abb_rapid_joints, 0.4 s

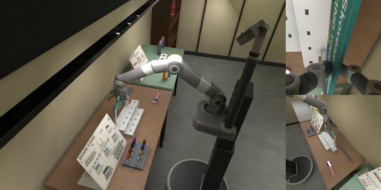R joints -23 47 -10 75 -40 64 2, 757 84 1092, 23 -39 -89, 97 21 16, 0, tips 0 -12 175, 30 94 176, 0 10 177, -30 96 176. Torso joints 884. Base. Camera 76 1270 2100, 31 -75 -58, -92 -40 3
MoveAbsJ [-23.2,46.5,-10.5,75.2,-40.1,63.5,1.8], vmax, fine, tool0;
g_MoveTo 0.0;
Set_thumb [0.0,-12.0,174.8];
Set_index [30.3,94.4,176.5];
Set_middle [0.0,9.7,176.7];
Set_ring [-30.3,95.5,176.2];
Set_torso [884.1];
Set_base [0.0,0.0,0.0];

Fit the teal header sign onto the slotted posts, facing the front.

MoveAbsJ [-23.2,46.8,-10.4,75.4,-40.0,62.9,2.2], vmax, fine, tool0;
Set_thumb [0.0,-9.5,173.8];
Set_index [30.3,94.3,176.6];
Set_middle [0.0,5.8,175.2];
Set_ring [-30.3,95.5,176.3];
Set_base [-0.1,0.0,0.0];
